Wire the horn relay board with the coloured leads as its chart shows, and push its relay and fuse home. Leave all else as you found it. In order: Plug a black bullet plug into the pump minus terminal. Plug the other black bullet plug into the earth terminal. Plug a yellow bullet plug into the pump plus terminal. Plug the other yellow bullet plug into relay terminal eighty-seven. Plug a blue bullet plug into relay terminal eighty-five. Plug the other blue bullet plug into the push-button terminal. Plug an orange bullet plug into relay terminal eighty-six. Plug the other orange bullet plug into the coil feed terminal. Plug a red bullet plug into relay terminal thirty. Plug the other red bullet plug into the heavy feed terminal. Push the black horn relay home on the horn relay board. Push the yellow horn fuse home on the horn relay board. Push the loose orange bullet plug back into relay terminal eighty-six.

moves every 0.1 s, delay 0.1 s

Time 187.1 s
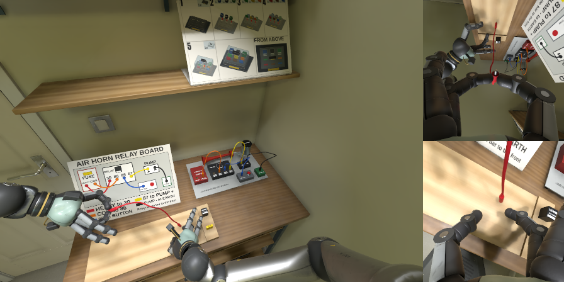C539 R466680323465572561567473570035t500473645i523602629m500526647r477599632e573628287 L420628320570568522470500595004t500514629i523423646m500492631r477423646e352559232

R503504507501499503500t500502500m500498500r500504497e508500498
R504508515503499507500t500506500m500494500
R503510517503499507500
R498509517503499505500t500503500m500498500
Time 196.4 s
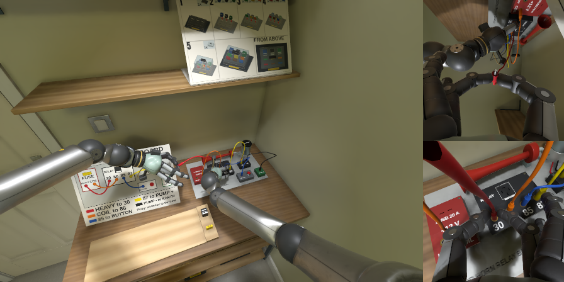C539 R501682403508563577600497492008t500487644i523578645m500513647r477578645e555626294 L465634371577557528467500594004t500514629i523423645m500492631r477422645e377574283

R499491484m500500499
R499488478t500495500i500502499m500504499r500502499
R500485475t500492500i500512494m500507500r500513493e515502496 L501500498
R499482471500499501500i500514492r500517490e519501496 L500507496503500498500
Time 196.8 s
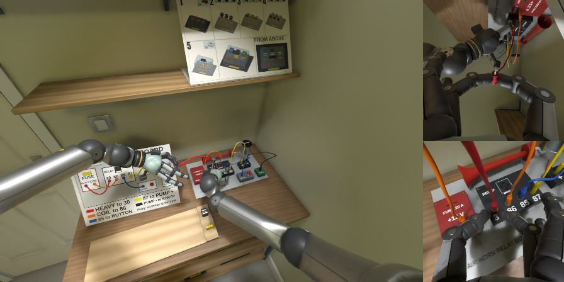C539 R500678397508563577600497492012t500485644i523579644m500514646r477579645e559627292 L465634371577557528467500594004t500514629i523423645m500492631r477422645e377574283

R499481465500498502500i500514492r500517489e522502493 L498516494506501496500
R498483459501495506500i500513491m500502500r500512491e529505483 L497523491508501495500m500509494
R498485456502491510500i500511492r500509493e535508474 L496525490510501495500
R497487455503489512500i500508494r500506495e536508468 L496527489510501494500
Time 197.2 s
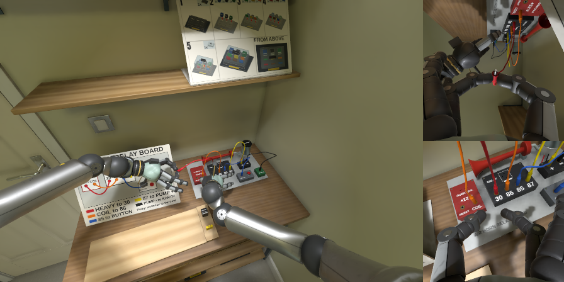C539 R499670381499563578600504498022t500479645i523596635m500519646r477597634e570628287 L464642368581549531468493594004t500514629i523423645m500492631r477422645e376580279

R495487457503489512500r500504497e534506467 L497527490510501494500
R489485461503488513500i500502498r500502498e528503471 L496528490510501494500
R481483467503488513500r500501499e521501477 L496527491510501494500
R473480473503488513500e512500485 L497523492508500494500
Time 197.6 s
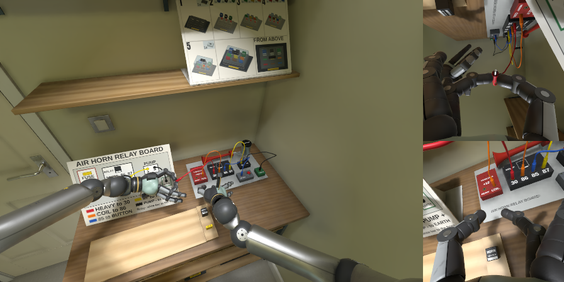C539 R494664364474557578596523515023t500479645i523601631m500520646r477602630e585630274 L462654365586537536469482593004t500514629i523423645m500492631r477422645e375589274

R468478478503489513500i500503497e505501492 L498516494506500495500
R465477480503489513500i500503497e501501497 L499509496504500498500
R464479482503489513500e498501500 L500503498
R467486491502491511500
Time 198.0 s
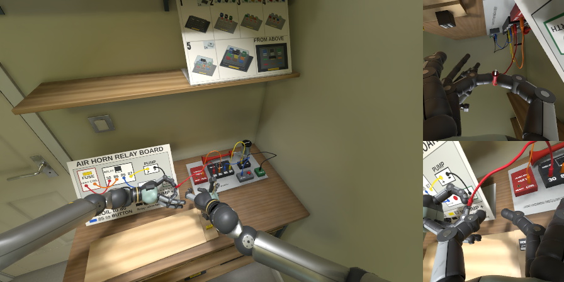C539 R479654354452546574586540532023t500479645i523600631m500520646r477602629e588631269 L461660363588529538468476592004t500514629i523423645m500492631r477422645e378596271

R471494501501493507500
R479500508501496504500
R487504511
R494504507
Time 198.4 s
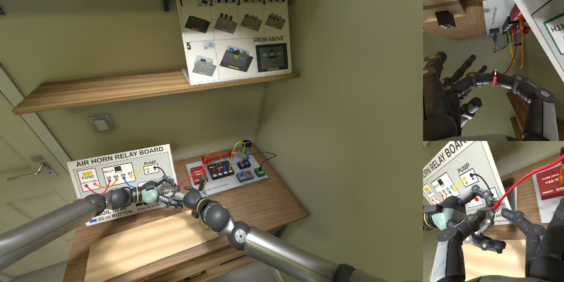C539 R468652356442540571579547539023t500479645i523600631m500520646r477602629e583632272 L461660363588529538468476592004t500514629i523423645m500492631r477422645e378596271

hold
hold
hold
R501500501499499502500
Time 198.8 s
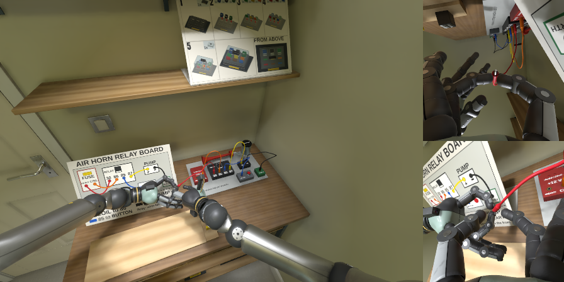C539 R467653357441540571579547539023t500479645i523600631m500520646r477602629e581633273 L461660363588529538468476592004t500514629i523423645m500492631r477422645e377596271

R500502503498498505500
R499502504498498506500
R499503503498498506500
R500502503497498507500
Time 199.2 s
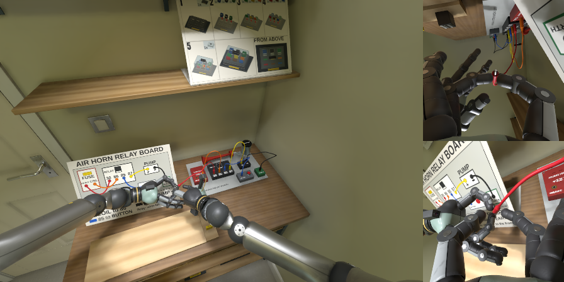C539 R466654358437537568575553540023t500479645i523600631m500520646r477602629e581632273 L461660363588529538468477592004t500514629i523423645m500492631r477422645e377596271

R500502503497498507500
R499503503497498507500
R499503504498498507500
R500503504498498507500e495503497
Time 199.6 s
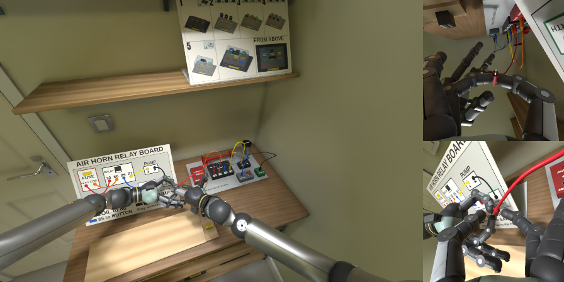C539 R465656360432533565567563539023t500479645i523600631m500520646r477602629e582632273 L461660363588529538468476592004t500514629i523423645m500492631r477422645e377596271

R500502503497498506500e493505494
R500502502497498506500
R500501503498499505500e494503497
R500501502499499503500
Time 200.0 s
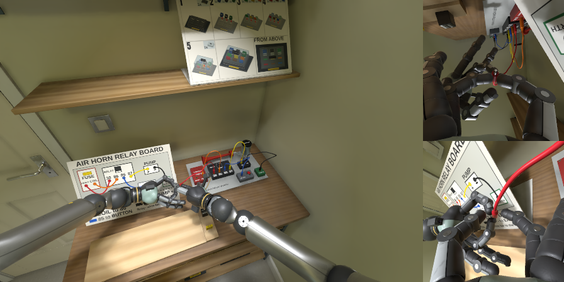C539 R465657362427529562560570538023t500479645i523600631m500520646r477602629e580633271 L461660363588529538468476592004t500514629i523423645m500492631r477422645e377596271

R500500499
hold
hold
R502499500t500501500i500502498m500499500e497501499
R502499501499499501500t500504500m500495500e496502498
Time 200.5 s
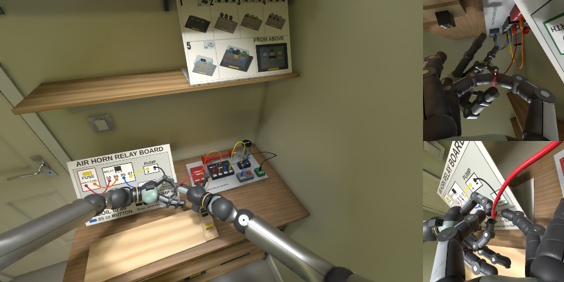C539 R465657362426528561558571538023t500479645i523600631m500520646r477602629e579634270 L461660363588529538468476592004t500514629i523423645m500492631r477422645e377596271

hold
Rt500504500
Rt500504500i500503497m500495500
Rt500504500m500495500
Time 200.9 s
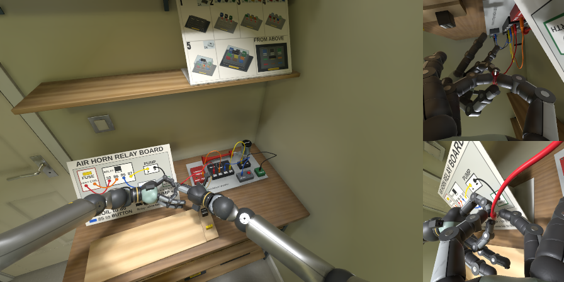C539 R465657363425528560558572538016t500482644i523599632m500516646r477602629e578634270 L461660363588529538468476592004t500514629i523423645m500492631r477422645e377596271

Rt500504500
Rt500504500m500495500
Rt500504500m500499500
Rt500503499i500503497m500493497
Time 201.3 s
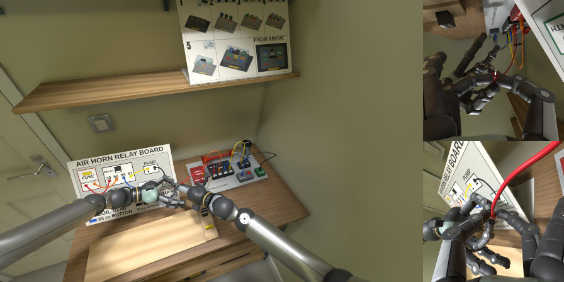C539 R465657363425528560558572538008t500486645i523599632m500512647r477602629e578634270 L461660363588529538468476592004t500514629i523423645m500492631r477422645e377596271

Rt500510495i500501499m500482491r500495504
Rt500517491i500498502m500471484r500494505
Rt500519490i500495504m500470483r500494505
Ri500494504r500494505
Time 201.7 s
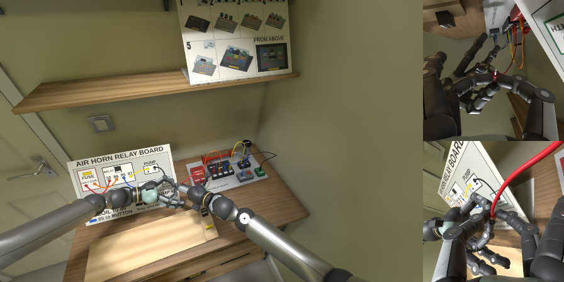C539 R465657363425528560558572538005t500488644i523597634m500510646r477599632e578634270 L461660363588529538468476592004t500514629i523423645m500492631r477422645e377596271

Ri500494504r500494505
Ri500495504r500493505 Lt500497499m500507496
Ri500493504r500493504 Lt500499500m500502499
Rr500493504 Lt500501500m500499500
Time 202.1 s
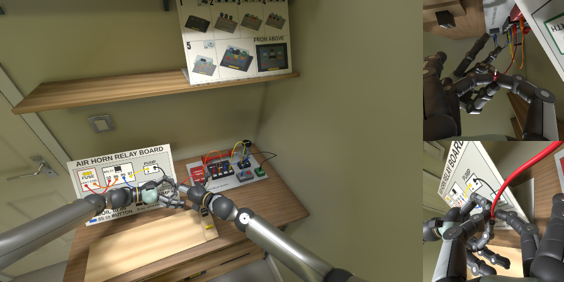C539 R465657363425528560558572538004t500488644i523591638m500510646r477592637e578634270 L461660363588529538468476592004t500514629i523423645m500492631r477422645e377596271

Ri500496502r500493504
Ri500495502r500493504 Lt500502500m500498500
Ri500495502r500493504
Lt500504500i500497499m500495500r500497499
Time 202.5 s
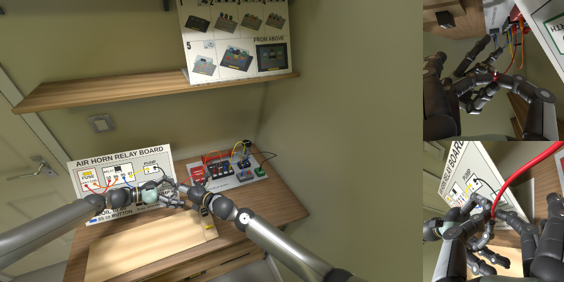C539 R465657363425528560558572538004t500488644i523584642m500510646r477584642e578634270 L461660363588529538468476592006t500515629i523423645m500491631r477422645e377596271

Ri500496502r500497501 Lt500506500i500490495m500492500r500490495
Lt500506500i500486493m500492500r500486492
R501500499 Lt500503500i500486492r500486492
Rr500499500 Li500487491r500487491
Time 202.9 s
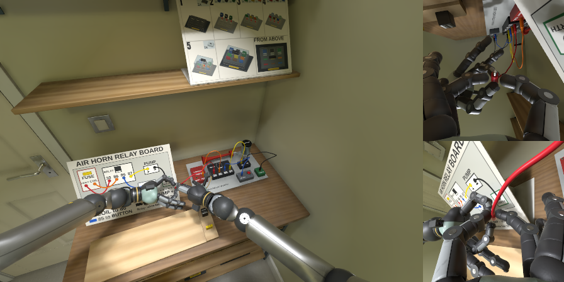C539 R465657363425528560558572538004t500488644i523579645m500510646r477579645e578634270 L461660363588529538468476592017t500519629i523415641m500484631r477414641e377596271

Li500488491m500499499r500489492
Lr500495495
Lr500493494
L499498498i500498498r500496496
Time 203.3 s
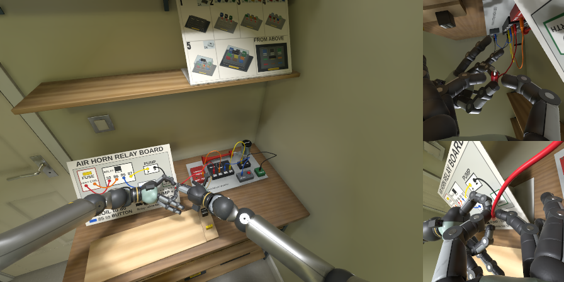C539 R465657363425528560558572538004t500488644i523578645m500510646r477578645e578634270 L461660363588529538468476592021t500521629i523400631m500482631r477402633e377596271

L492496495
L484493491i500499499
L478491487499500500500
L476491482498500501500
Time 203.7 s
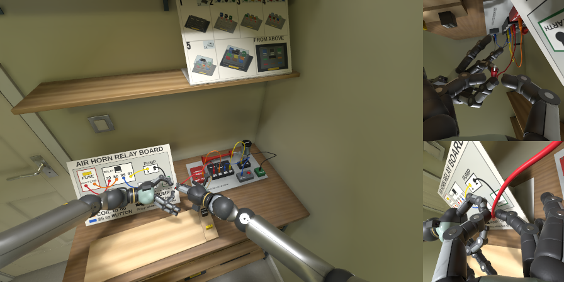C539 R465657363425528560557572538004t500488644i523578645m500510646r477578645e578634270 L457658361588529539468476592021t500521629i523398630m500482630r477398629e375594268

R502500501500502497500 L475491473495499504500
R504502504500504493500e490503497 L477492464492497507500
R505503507499506490500e484505495 L477492457490496509500
R506505508499508487500 L477492455489496509500
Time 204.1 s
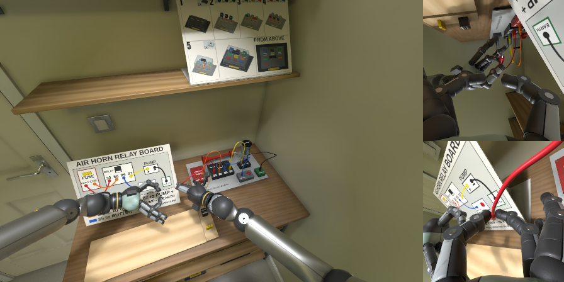C539 R466658364428532562562569536004t500488644i523578645m500510646r477578645e577635269 L446655350585537538466482592021t500521629i523397629m500482630r477398629e365587258

R507505510499509485500 L476491455488496509500
R508505511498509484500 L477492457488497509500
R508506512498510484500 L478493459489497509500
R508507511499510485500 L480493462490497508500
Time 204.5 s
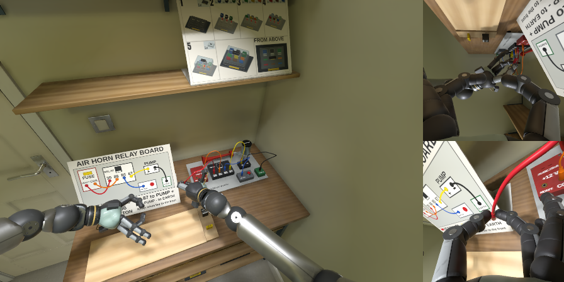C539 R469661369445547569580555526004t500488644i523578645m500510646r477578645e571636271 L435652331576555536462492592021t500521629i523397629m500482630r477398629e356575243

R507506511499510485500 L485494470492498506500
R507506511498510484500e482493524 L490496479494499504500
R507507511498509484500e482490528 L496498490497499502500
R507507512498509484500e481487530 L500499497499500501500
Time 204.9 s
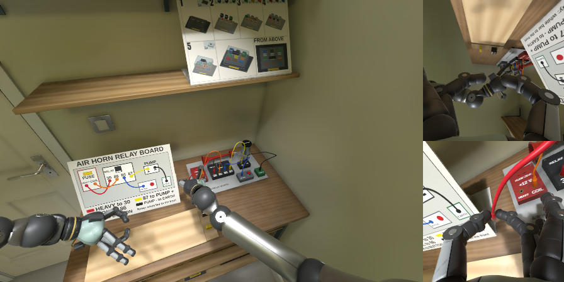C539 R472664374468559574593535513004t500488644i523578645m500510646r477578645e564634278 L428651318568566531459499591021t500521629i523397629m500482630r477398629e353567233

R506507511498510485500
R507507512499510485500
R507507516499509486500
R507506523499507488500
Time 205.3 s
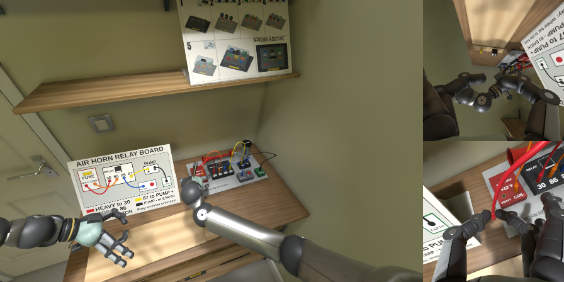C539 R475668379493566575599512499004t500488644i523578645m500510646r477578645e555628290 L427651317568567531459500591021t500521629i523397629m500482630r477398629e353567232

R506504529499504492500
R505503532500502497500
R503503527500501499500
R503502520500500500500
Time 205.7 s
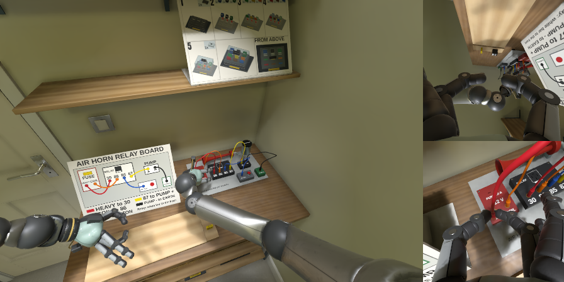C539 R478671392506567574600499492004t500488644i523578645m500510646r477578645e545623297 L427651317568567531459500591021t500521629i523397629m500482630r477398629e353567232

R502500510
hold
hold
L501499499
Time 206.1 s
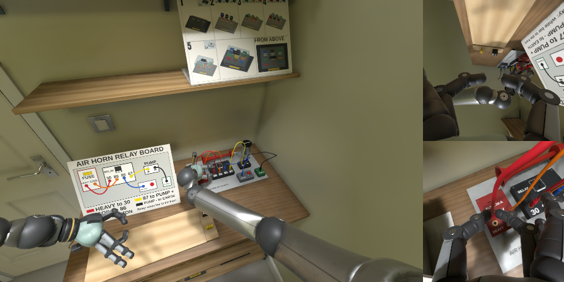C539 R478672397507567574600499492004t500488644i523578645m500510646r477578645e542622297 L427651317568567531459500591021t500521629i523397629m500482630r477398629e353567232

R501500499
R501505498500500499500
R501510497500500498500e495498502
R501512497500500498500e495498502
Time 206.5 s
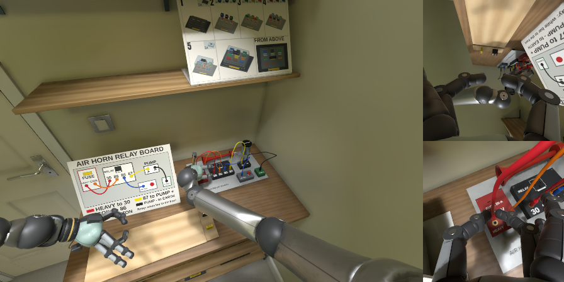C539 R478673397507567574600498492004t500488644i523578645m500510646r477578645e542622297 L427651317568567531459500591021t500521629i523397629m500482630r477398629e353567232

R502511497500500498500
R501508497
R501505499
R501505499
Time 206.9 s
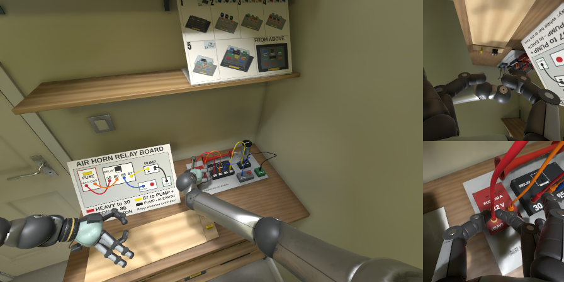C539 R478678396509567574600495492004t500488644i523578645m500510646r477578645e540622297 L427650317568567531459500591021t500521629i523397629m500482630r477398629e353567232

R501505499
R501504499
R501504499
R502505498
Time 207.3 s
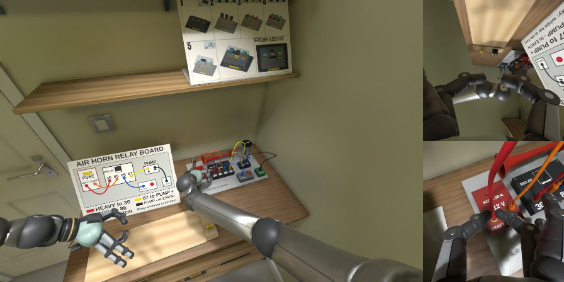C539 R478680397509566574600496492004t500488644i523578645m500510646r477578645e539622297 L427650317568567531459500591021t500521629i523397629m500482630r477398629e353567232

R502505498
hold
hold
hold
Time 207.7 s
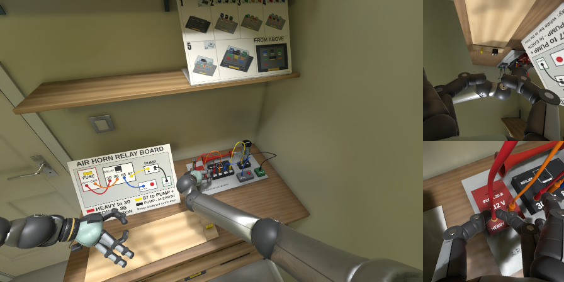C539 R478681397509566574600496492004t500488644i523578645m500510646r477578645e539622297 L427650317568567531459500591021t500521629i523397629m500482630r477398629e353567232

R502505499t500519491m500469482
R502507499
R502508498
R503509498
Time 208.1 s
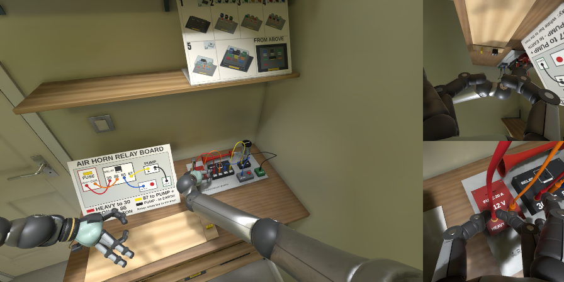C539 R478681397509566575600496492004t500488644i523578645m500510646r477578645e538622297 L427650317568567531459500591021t500521629i523397629m500482630r477398629e353567232

R503509498
R503510498
R502509499
R503508498
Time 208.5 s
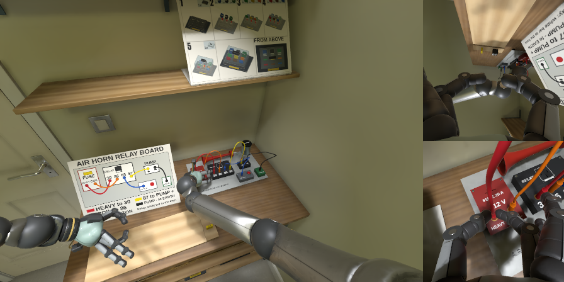C539 R478682397509566575600496492004t500488644i523578645m500510646r477578645e538622297 L427651318568567531459500591021t500521629i523397629m500482630r477398629e353567233

R503509498
hold
hold
R502506498
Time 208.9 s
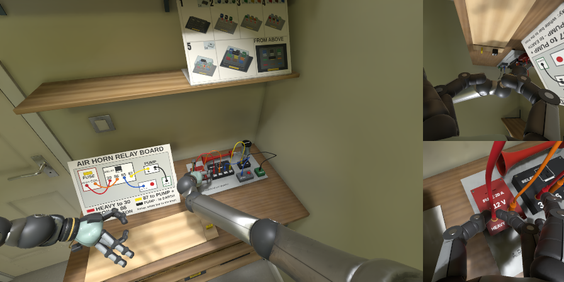C539 R478682397508566575600496492003t500489643i523578645m500510646r477578645e538622297 L427650318568567531459500591021t500521629i523397629m500482630r477398629e353567233

R502502499
R501499499
R501497499
hold
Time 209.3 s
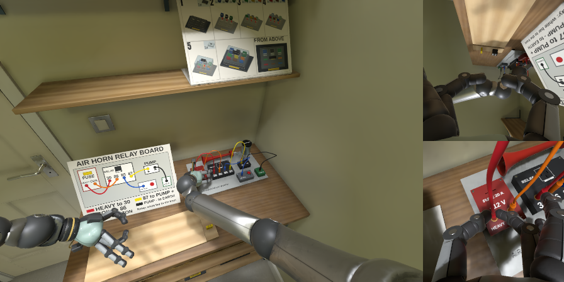C539 R478682397509567574600495492004t500488644i523578645m500510646r477578645e538622297 L427651317568567531459500591021t500521629i523397629m500482630r477398629e353567232

R501497498
hold
hold
hold
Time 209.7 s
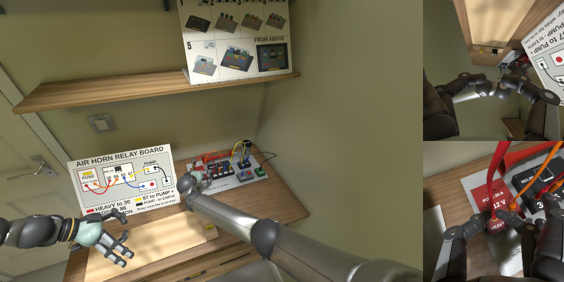C539 R478681396509567574600495492004t500488644i523578645m500510646r477578645e538622296 L427650317568567531459500591021t500521629i523397629m500482630r477398629e353567231

hold
R501497499
R501496499
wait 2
R500497499t500510495m500483492
R499497499t500501500m500499500
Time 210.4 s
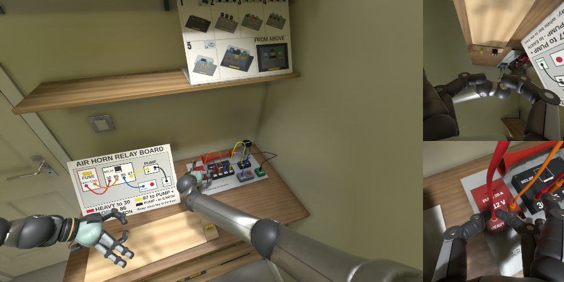C539 R478681396509567574600495492004t500488644i523578645m500510646r477578645e539622296 L427650317568567531459500591021t500521629i523397629m500482630r477398629e353567231

Rt500499500m500501500
R500497497
R501496491t500498500m500499499
R501493486i500502499m500500499r500502499
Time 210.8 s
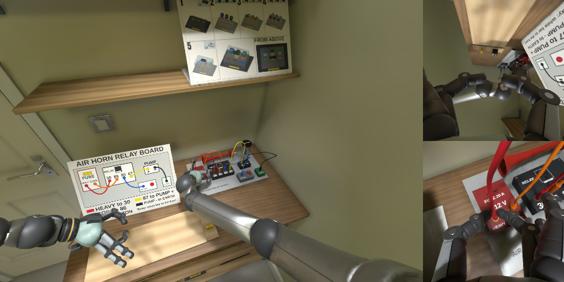C539 R478680396509567574600496492008t500487644i523578645m500513647r477578645e538622297 L427650317568567531459500591021t500521629i523397629m500482630r477398629e353567232

R501490482t500494500i500503499m500504499r500503499e511502500
R501487479t500492500i500513493m500508500r500513493
R501483475i500516491r500517491
R503480470499498500500t500496501i500518488r500516490
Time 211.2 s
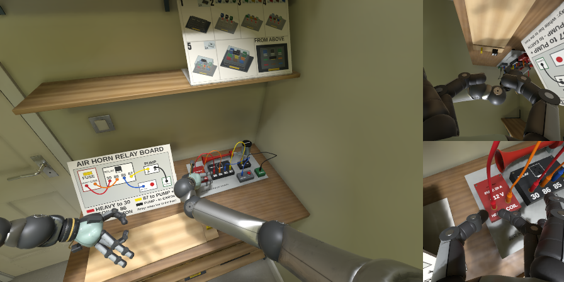C539 R477676388509567574600496492017t500482644i523585642m500517646r477585642e544624296 L427651317568567531459500591021t500521629i523397629m500482630r477398629e353567232

R511479469497494501500r500512491
R520481471496491501500i500508493r500505496
R526482474495489501500t500499500i500505496
R526483478494489502500
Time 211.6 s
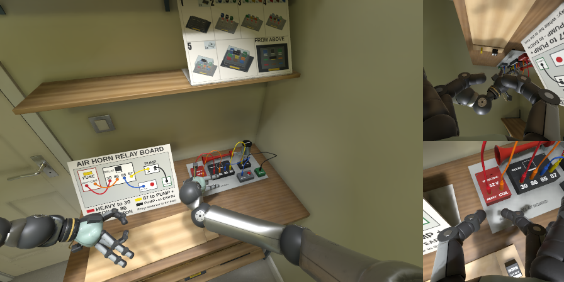C539 R482667375500570571600497503023t500479645i523600631m500520646r477597634e558626294 L427651317568567531459500591021t500521629i523397629m500482630r477398629e353567232

R521487484496491501500r500504496
R514491489498494500500r500504497
R507496495499497500500
Rr500504496
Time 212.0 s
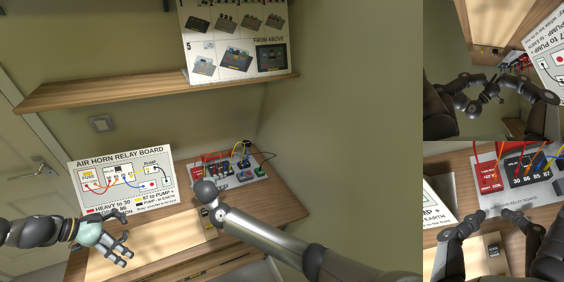C539 R489662369491574567599499515024t500478645i523602629m500520646r477600632e569631284 L427651317568567531459500591021t500521629i523397629m500482630r477398629e353567232

R501500499r500502498
hold
hold
hold
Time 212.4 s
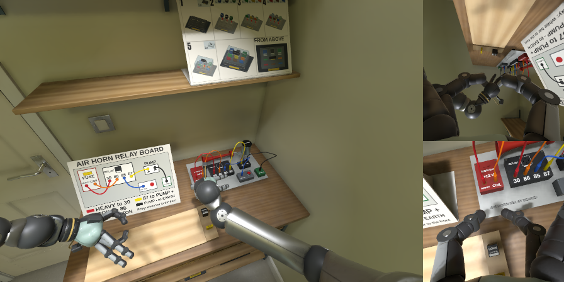C539 R490663369490574566599499515024t500478645i523602630m500520646r477603629e569631282 L427651317568567531459500591021t500521629i523397629m500482630r477398629e353567232

hold
R501500499
hold
R502500499
hold
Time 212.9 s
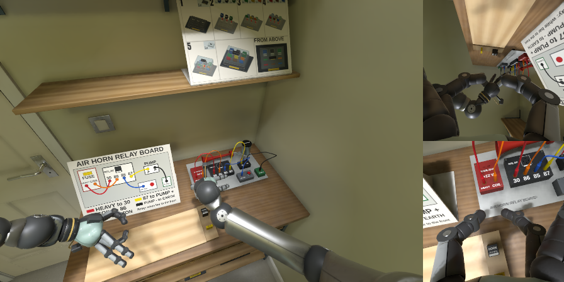C539 R490663369491574567599499515024t500478645i523602630m500520646r477603629e569631282 L427651317568567531459500591021t500521629i523397629m500482630r477398629e353567232

hold
R502505492498498500500t500496500m500504500
R502511484495496499500t500493500m500507500
R503517477493495499500e500510477
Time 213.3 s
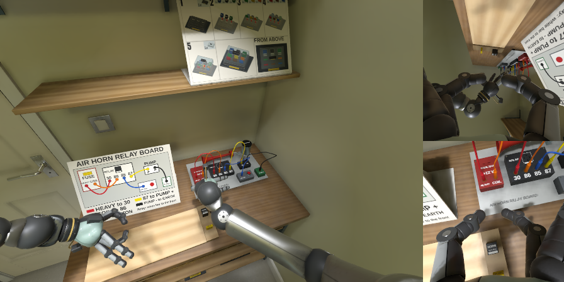C539 R490664367490575565599499516025t500478645i523602630m500520646r477603629e569632281 L427651317568567531459500591021t500521629i523397629m500482630r477398629e353567232

R504520472492494499500e499512471
R505522470491493498500m500502500
R504522471491493498500
R503517478494495499500
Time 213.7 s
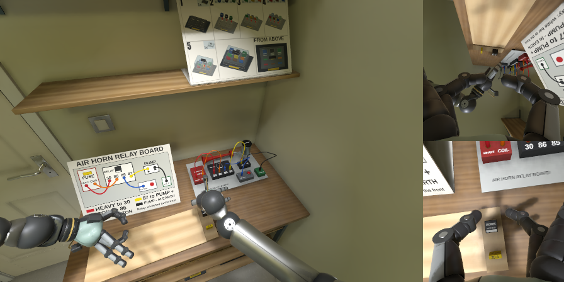C539 R491674354485584553596500527037t500472645i523602630m500527647r477603629e569637269 L427650317568567531459500591021t500521629i523397629m500482630r477398629e353567232

R502512484496496499500
R502506492497498499500
hold
hold
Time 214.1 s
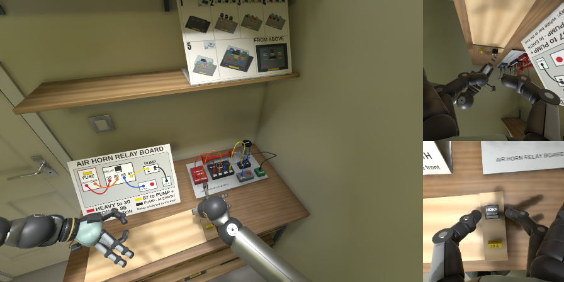C539 R491678349484587547595500531038t500471645i523602630m500527647r477603629e567639261 L427650317568567531459500591021t500521629i523397629m500482630r477398629e353567232

R501499499
hold
R500502499500499500500
R499509499500497500500
R498514500500496500500
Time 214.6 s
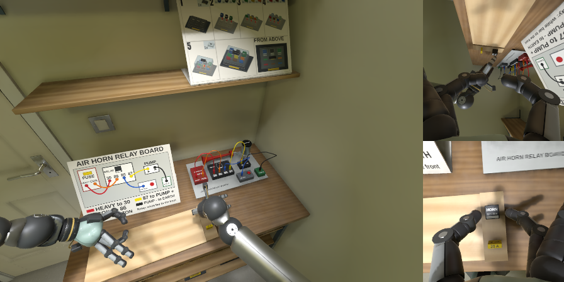C539 R491679349484587547595500532038t500471645i523602630m500527647r477603629e566639260 L427650317568567531459500591021t500521629i523397629m500482630r477398629e353567232

R499516500500497500500
R499514499501498501500
R500512499
R501508499
